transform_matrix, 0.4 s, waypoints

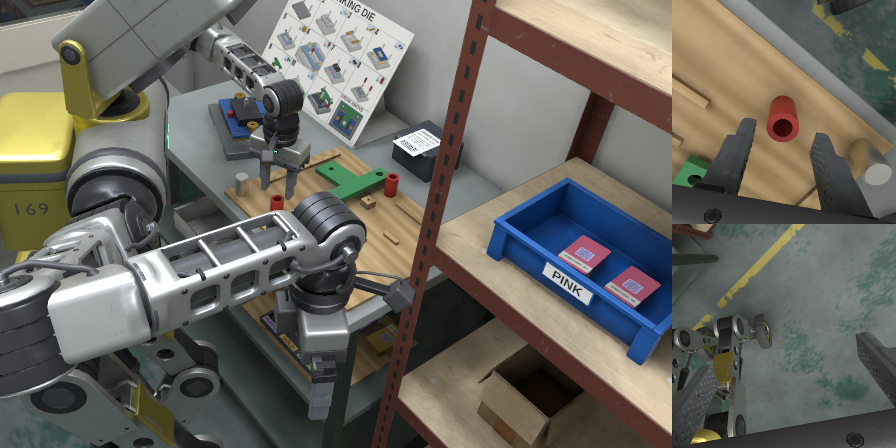R 275 -375 316, 0 0 -100, 0 -100 0, 110. L 311 255 86, 0 1 -100, -82 57 1, 44. Base. Camera 153 -895 985, 19 74 -65, 98 -16 10
right matrix: 1.000 0.000 0.000 0.275 0.000 -1.000 0.000 -0.375 0.000 0.000 -1.000 0.316; gripper: 0.110
left matrix: -0.573 -0.819 -0.004 0.311 -0.819 0.573 0.008 0.255 -0.004 0.008 -1.000 0.086; gripper: 0.044
base: 0.000 0.000 0.000

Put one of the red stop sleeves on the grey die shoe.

left matrix: -0.574 -0.819 -0.003 0.313 -0.819 0.574 0.007 0.257 -0.004 0.006 -1.000 0.051
